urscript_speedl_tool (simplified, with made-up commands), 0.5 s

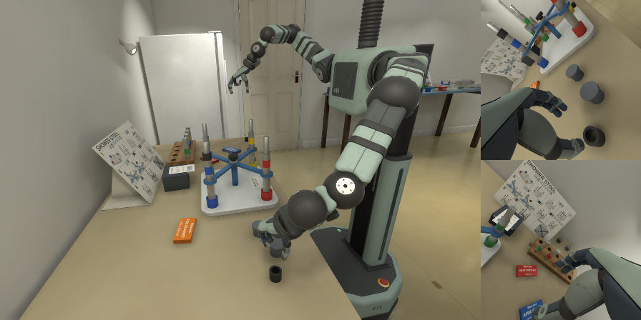R -12 139 1175, 1 100 1, -100 1 9, 64, tips 12 0 105, 20 77 105, 5 77 106, -9 34 55. L 64 428 436, 1 100 1, 56 0 -83, 45, tips 13 -10 104, 20 -68 105, 6 -68 105, -8 -34 55. Base. Camera 521, -2 40 92, 100 5 0

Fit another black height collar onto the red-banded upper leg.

right: speedl(in_tool([0.000, 0.000, 0.000, 0.00, 0.00, 0.00]), a=5)
right: rq_move(50)
right: set_thumb([0.000, 0.000, 0.000])
right: set_index([0.000, 0.000, 0.000])
right: set_middle([0.000, 0.000, 0.000])
right: set_ring([0.000, 0.000, 0.000])
left: speedl(in_tool([-0.008, 0.006, 0.062, 0.00, 0.01, -0.08]), a=5)
left: rq_move(112)
left: set_thumb([0.000, 0.000, 0.000])
left: set_index([0.000, 0.000, 0.000])
left: set_middle([0.000, 0.000, 0.000])
left: set_ring([0.000, 0.000, 0.000])
set_base([0.000, 0.000, 0.000])
